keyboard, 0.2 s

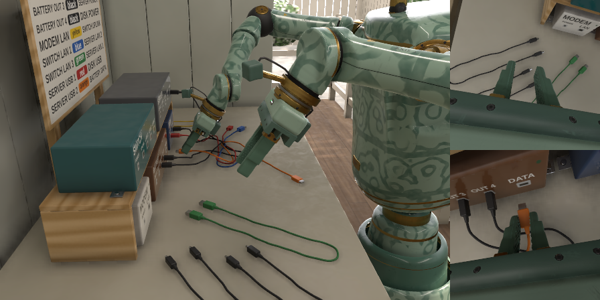R -120 457 1113, -57 82 -3, -1 3 100, 16. L 27 283 619, -57 82 -1, -1 1 100, 30. Base. Camera 1324, -1 39 92, 100 2 0

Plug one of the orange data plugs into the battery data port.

R> a3 w2 x16
